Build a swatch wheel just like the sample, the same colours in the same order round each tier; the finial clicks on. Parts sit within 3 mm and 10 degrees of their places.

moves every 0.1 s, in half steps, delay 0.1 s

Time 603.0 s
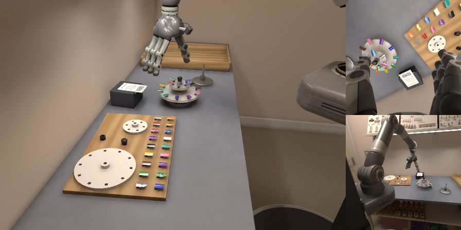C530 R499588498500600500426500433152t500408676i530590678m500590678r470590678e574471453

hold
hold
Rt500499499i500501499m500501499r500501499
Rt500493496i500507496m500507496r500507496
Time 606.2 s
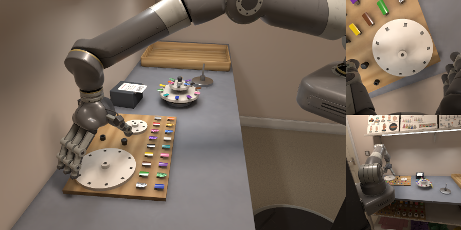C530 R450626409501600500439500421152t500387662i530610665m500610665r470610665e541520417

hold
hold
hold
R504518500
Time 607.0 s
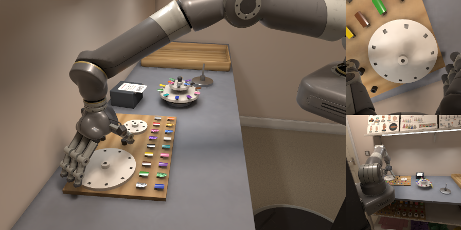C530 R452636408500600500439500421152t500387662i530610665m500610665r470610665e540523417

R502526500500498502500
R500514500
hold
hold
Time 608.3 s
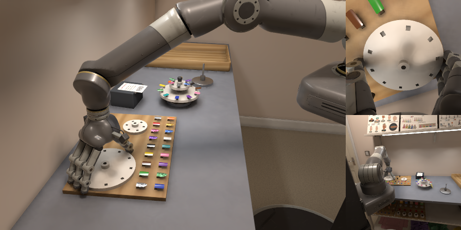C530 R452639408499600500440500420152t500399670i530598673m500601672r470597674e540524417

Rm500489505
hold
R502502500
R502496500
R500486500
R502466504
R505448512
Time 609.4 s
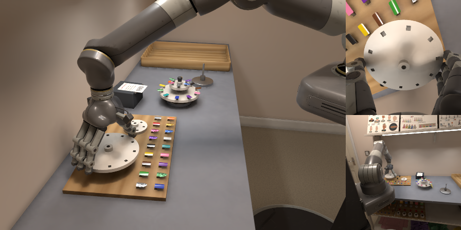C530 R456625416499600500440499420152t500399671i530598673m500601672r470597674e544509420

R550476614502498498500
R550480614
R550482614
R550482614
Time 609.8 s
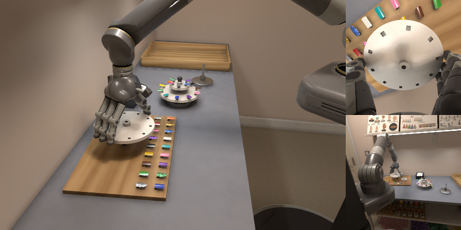C530 R468619444499600500441500419152t500399671i530597673m500601672r470597674e551494436

R550482614
R552482614500498498500
R550482614
R550482614e526482549
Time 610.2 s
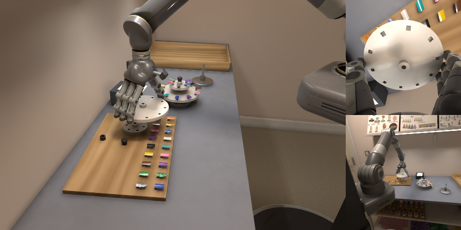C530 R479615470500600500442500419152t500399671i530597673m500601672r470597674e558487449

R549482612500500500500t500511505m500487505r500497501e524486547
R550482614
R550482616
R550484614
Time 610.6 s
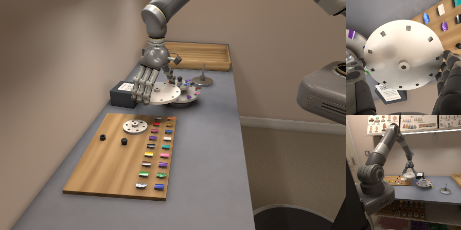C530 R489612492499600500442500419152t500399670i530597673m500601672r470597674e562485458

R549486612502498498500
R549490612
R550492614500500500500
R550494614
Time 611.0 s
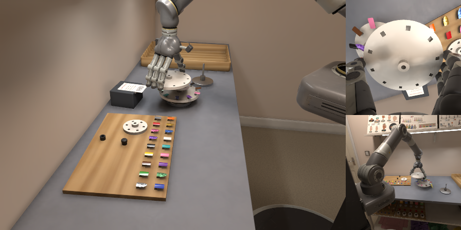C530 R502609521500600500443500418152t500398670i530597673m500600672r470597674e569486474

R550496614
R550498614502498500500e518528551
R549498612e517532551
R545498604e518536551
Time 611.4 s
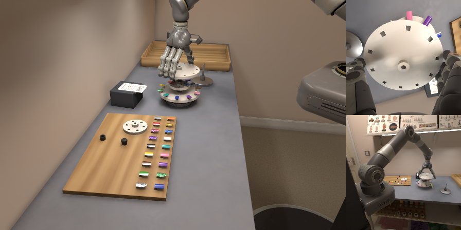C530 R513608546500600500443500417152t500398670i530597673m500600672r470597674e574493486

R536498582e516530541
R525498555e509522528
R511498527m500487506r500498501e505510512
Re500502504
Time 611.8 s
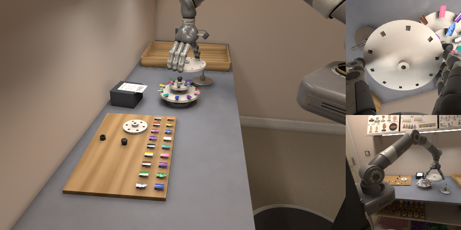C530 R520608562500600500443500418152t500398670i530597673m500600672r470597674e577498493

hold
hold
R500498498500498500500
hold
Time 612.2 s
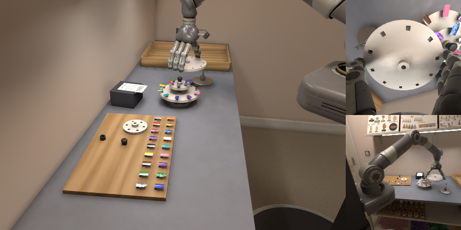C530 R520608563500600500444500417152t500399670i530597673m500601672r470597674e577498493

R508498510
R523500525500502500500
R544500546500504500500
R561500565500504502500m500485506r500498501
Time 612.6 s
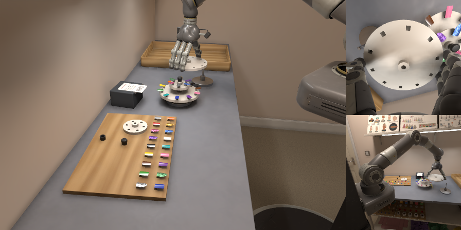C530 R522608565500600500444500417152t500399670i530597673m500601672r470597674e578499494

R570500575500504502500
R572500575500504500500
R559506563
R542516546500502500500
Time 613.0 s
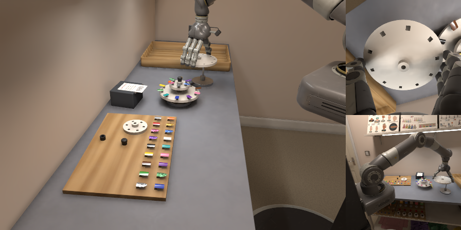C530 R537609581500600500441500419152t500398670i530597674m500600673r470597674e585503502

R525524527
R510526510
R500524500
R498520500
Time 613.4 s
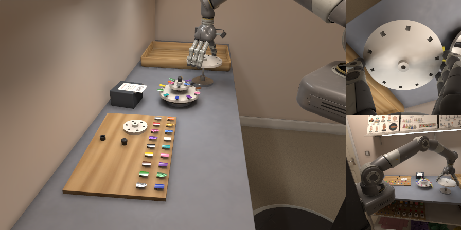C530 R543614587500600500440499420152t500398670i530597674m500600673r470597674e588509507

R500512500
R502506500
hold
hold
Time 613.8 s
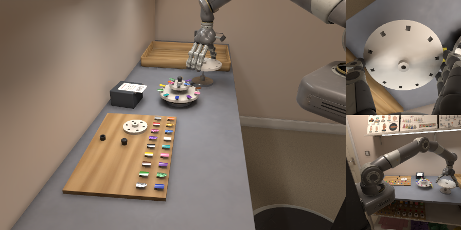C530 R543617587500600500440500420152t500398670i530597674m500600672r470597674e587510507

R502520502
R502542502
R500556502
R502558502
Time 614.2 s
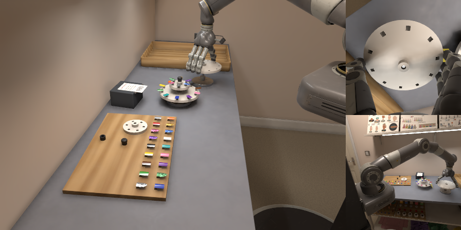C530 R543621587500600500440500420152t500398670i530597673m500600672r470597674e587513508

R502546500
R502530500
R502514500
hold
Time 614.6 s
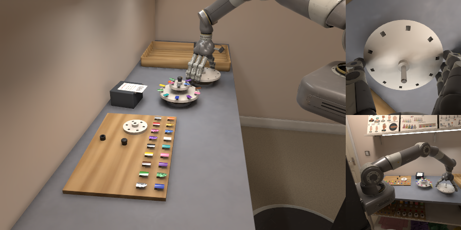C530 R543632587500600500440500420152t500399670i530597673m500600672r470597674e586519510

Ri500497502m500484507r500499501
hold
R500500502t500508504i500498501m500488505r500499500
Rt500503501i500499500m500496502r500499500
Rt500499499i500500499m500501499r500500499
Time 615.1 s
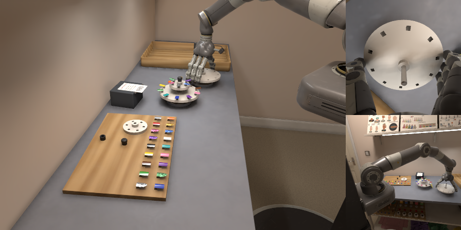C530 R543632587500600500440500420152t500399670i530598674m500601672r470597674e587520510

Rt500498498i500502498m500502498r500502498
Rt500496498i500503498m500503498r500503498
Rt500495497i500504497m500504497r500505497
Rt500492494i500509493m500508493r500510493
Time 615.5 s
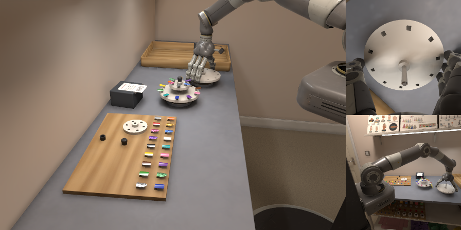C530 R543632588500600500440500420152t500396668i530600671m500604670r470600672e587520510

R500500498t500493495i500509494m500506495r500509494
Rr500507495
R498500498t500497498i500504498
R498496498t500496497i500504498m500503498r500504498
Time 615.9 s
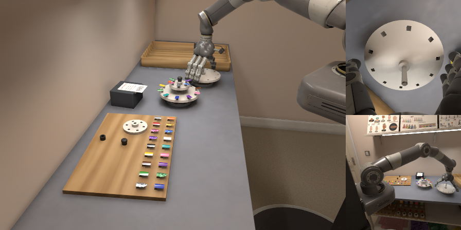C530 R543632587500600500440500420152t500389663i530609665m500610665r470609665e586519510

R500480500t500497497i500503498r500503498
R502456502e498474490
R502430500
R500416498
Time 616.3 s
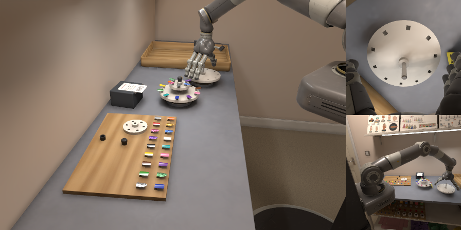C530 R543625588500600500440500420152t500386661i530612664m500612663r470612663e586513508

R500426500
R500448500
R500474500
hold
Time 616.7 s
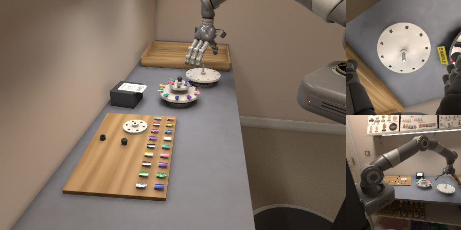C530 R543611587499600500440500420152t500386660i530612663m500613663r470612663e588507506

hold
hold
Rt500501501i500501500m500499501r500501500
Rt500506505i500504499m500494505r500504499
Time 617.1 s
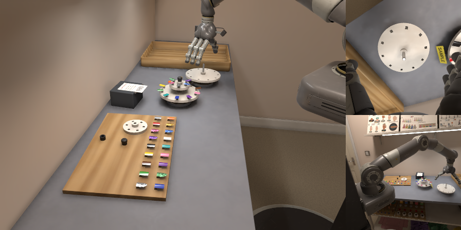C530 R543611587500600500440500420152t500386660i530612663m500613663r470612663e588507506

Rt500514511i500507497m500486510r500504499
Rt500519514i500506497m500481513r500510495
Rt500517511i500508495m500483510r500507496
Rt500512507r500505496
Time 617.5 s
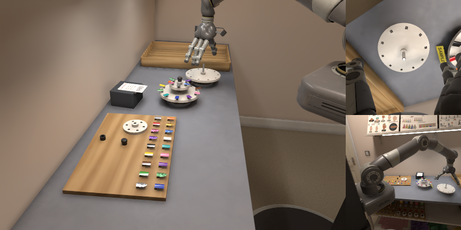C530 R543611587500600500440500420152t500398671i530620660m500598674r470622659e588507506

Ri500502499
Ri500501500
Rr500503497
R491498488t500509500m500490501r500505495
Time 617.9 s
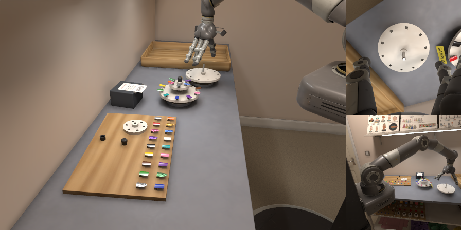C530 R543611587500600500440500420152t500407676i530625657m500591677r470619662e588507506

R478496469t500512500m500486501
R463494448500498500500t500511499m500488500
R451492430t500509499m500489499
R444490423502496500500t500508500m500489500
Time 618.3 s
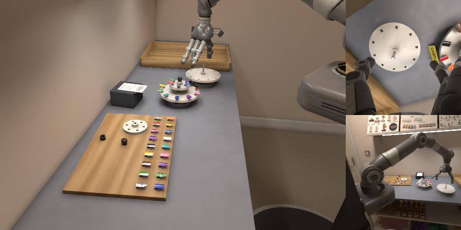C530 R537610579499600500441500419134t500419676i530623658m500576678r470619662e586503503

R444490421t500507500m500489500
R444492421500498502500t500507500m500488500
R442494421500496502500t500507500m500488500
R444494421t500508500m500488500
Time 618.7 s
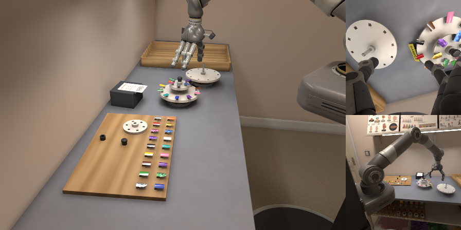C530 R524608561499600501443500418111t500428676i530623658m500562678r470619662e581494493

R444496419500496500500t500508500m500488500e472482455
R444500421t500509500m500488500e472486455
R442502421500498502500t500509500m500488500e474490461
R442504421500496502500t500510500m500488500e474492463
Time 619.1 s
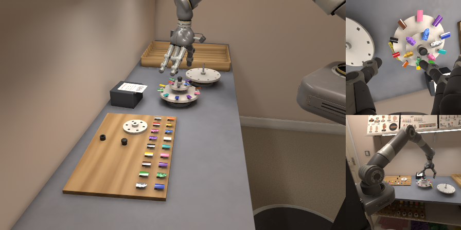C530 R510608541498600502445500416085t500438676i530623658m500546678r470619662e573489481

R444508421t500510500m500488500e472496463
R444510421500496500500t500510500m500488500
R444512421t500509500m500488500
R444512421500496502500t500511500m500495500
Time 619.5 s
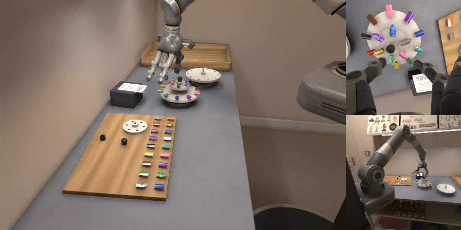C530 R499610525498600502447501415063t500447676i530623658m500533678r470619662e569488475

R444512421t500512500m500495500
R444512423500496502500t500512500
R444514423t500512500
R444514423500498502500t500513500
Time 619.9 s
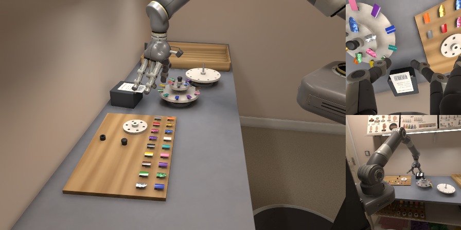C530 R486612508496600502449500414044t500460676i530623658m500527678r470619662e562490467

R444512421500496502500t500503499i500500499m500496499r500505495
R444512421t500502499i500497502m500494499r500502498
R444514421500496500500t500502499i500502498m500499499r500506495e470526455
R444514423500496502500t500506499i500503498m500497499r500504496e470528453
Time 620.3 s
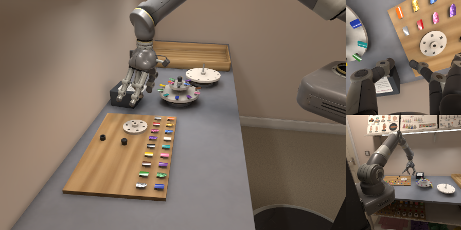C530 R472616488496600502452500412033t500467676i530618663m500523677r470618663e554496456

R444512421500498502500t500503500i500507494m500504501r500506494e472530457
R444512423500496502500t500501500i500504496m500500501r500503497
R444514421t500501501i500503497m500503501
R444514421500498502500i500501499
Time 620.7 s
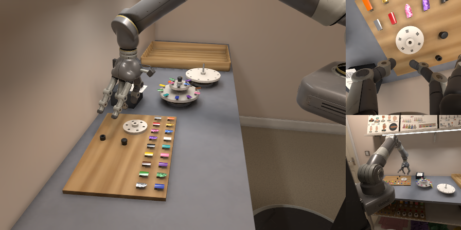C530 R459619470495600502454500411031t500470676i530624658m500525678r470624657e548504447

R444514423502496502500t500501500
R444518423t500501500
R446524423500496502500
R455532436
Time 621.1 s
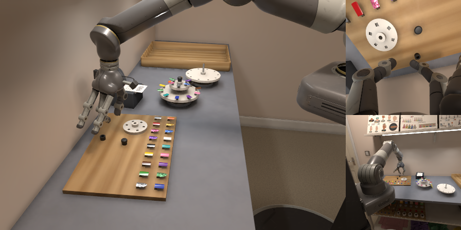C530 R448622455495600503456501410032t500471676i530625657m500526678r470624657e543513440

R470538459
R483532481
R494514494
hold
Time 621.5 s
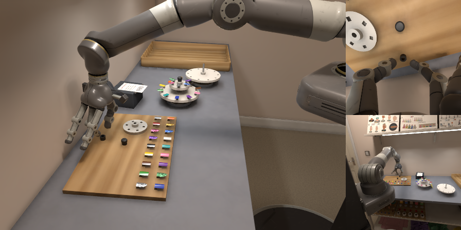C530 R442629446494600503456501410032t500471676i530625657m500526678r470624657e539528435

hold
hold
R500500500
R500504500
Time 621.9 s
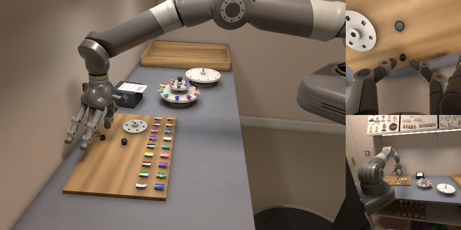C530 R442629446494600503456500410032t500471676i530625657m500526678r470624657e539527436

R498520502
R496534502
R496534502
R498524502500498502500
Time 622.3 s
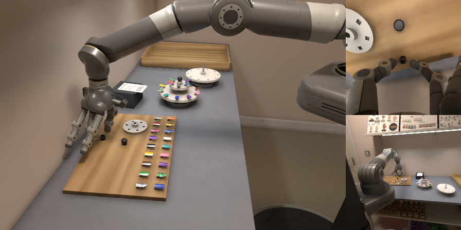C530 R442635447494600503456500410032t500471676i530625657m500526678r470624657e538533436

R500512500
hold
hold
R500502500t500504500m500496500
Rt500512500m500488500
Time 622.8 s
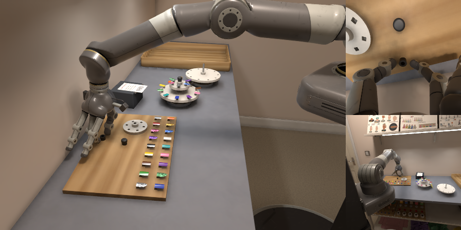C530 R441637447493600503457500410032t500471676i530625657m500526678r470624657e538533436

Rt500512500m500488500
Rt500503499m500497499
Rt500504499i500495504m500495498r500495505
Ri500493506r500493506
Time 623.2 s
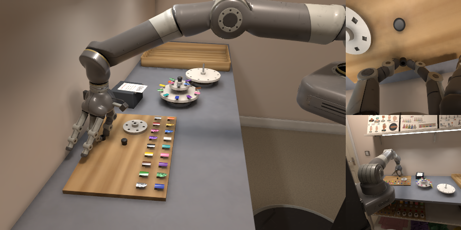C530 R441636447493600503457500410017t500479676i530624657m500518678r470624657e538533436

Rt500505499i500493506m500493498r500493506
Ri500492506r500494505
Rr500494504
Ri500495504r500496503
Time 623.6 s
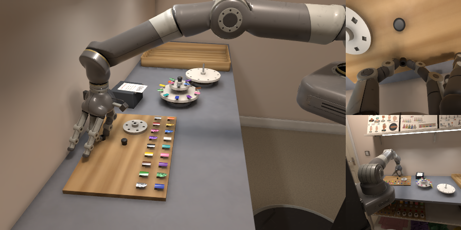C530 R441637447493600503457500410015t500479676i530615665m500517678r470616664e538533436

Ri500494504
Ri500496503r500496502
R500498500i500499501m500495499r500497502
R500490500i500499500r500497502
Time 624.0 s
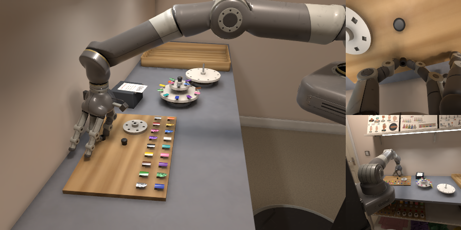C530 R442636447493600503457500410015t500479676i530610669m500517678r470611668e538533436

R502470502i500500499r500498501
R508450510
R526436535500502500500i500499500m500494498
R545434564
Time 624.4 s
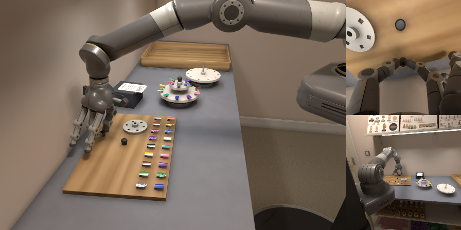C530 R443629449493600503457500410015t500480676i530610668m500518678r470608669e540522438

R560448587500502500500
R571466599500504500500
R575478600500504498500e534434544
R575482600500504498500
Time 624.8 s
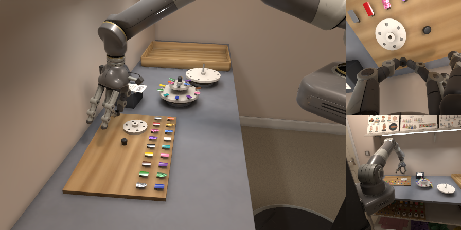C530 R455619466493600504455500411015t500480676i530608669m500518678r470608669e546506445

R575484602
R575484604500502498500
R575484604500504498500
R575484602
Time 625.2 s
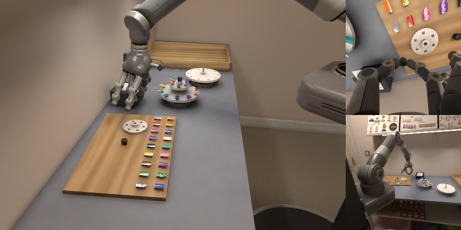C530 R472616488493600503453500411015t500480676i530608669m500518678r470608669e555494457

R575484602500504498500
R573484603e536480542
R575484602500504500500
R573482601
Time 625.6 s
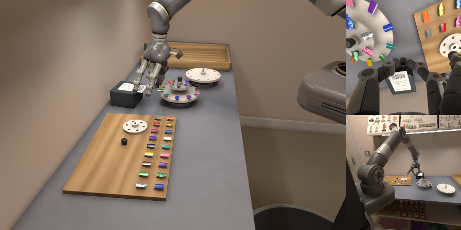C530 R490612514494600503451500413015t500480676i530608669m500518678r470608669e566487470

R575484604500504498500
R575486604
R573490603500504500500
R575490602
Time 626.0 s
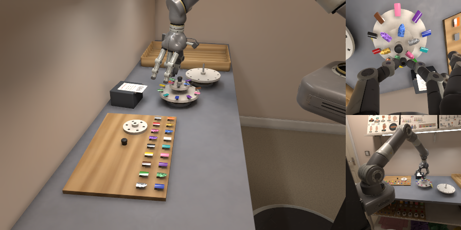C530 R507608538494600503449500414015t500480676i530608669m500518678r470608669e576487482

R575494602502502500500
R575496604502504498500e530518545
R575500604e528526545
R573500603500504500500e530530549
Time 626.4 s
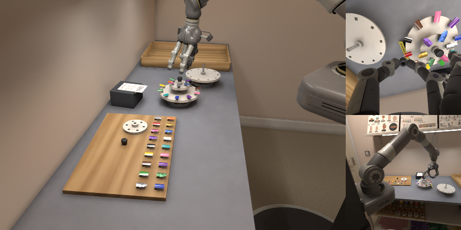C530 R524607561494600504447500415015t500480676i530608669m500518678r470608669e583491492

R573502601e532534548
R569500595502502500500
R554502573502502500500
R536500548
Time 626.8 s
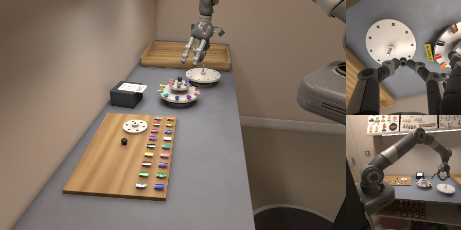C530 R540607582494600504445500416015t500480676i530608669m500518678r470608669e590498503

R517500523
R504500508502502500500
R500500500
hold
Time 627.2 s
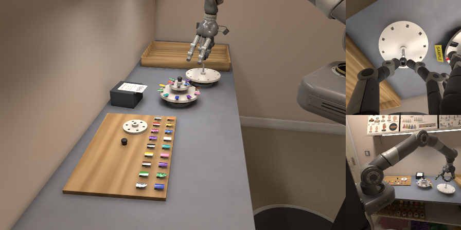C530 R543607587494600504444500417015t500480676i530608669m500518678r470608669e591500504

R500502500500500500500
R500514500
R500526500
R500526500
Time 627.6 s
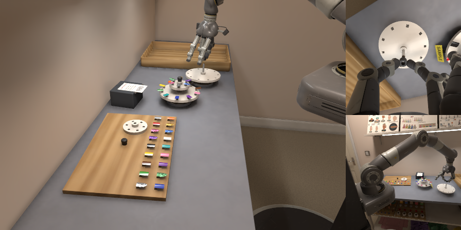C530 R543609587494600504444501417015t500480676i530608669m500518678r470608669e590501505

R500522500
R500518500
R500522500
R500536500
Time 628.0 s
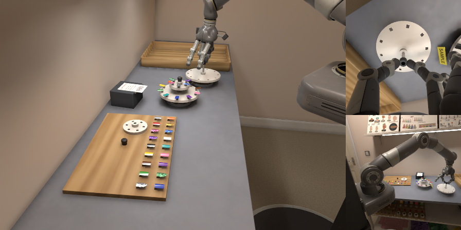C530 R543614587494600504444500417015t500480676i530608669m500518678r470608669e590503505

R500546500
R500540500
R500526500
R500512500
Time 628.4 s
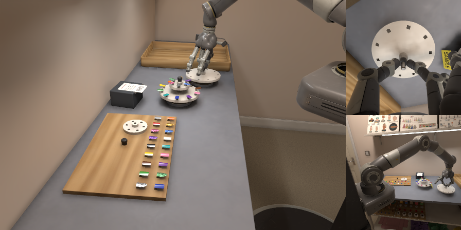C530 R543623587494600504444500417015t500480676i530608669m500518678r470608669e589508508

hold
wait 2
Rt500502500m500497499
Rt500501500m500499500
Rt500499500m500502500
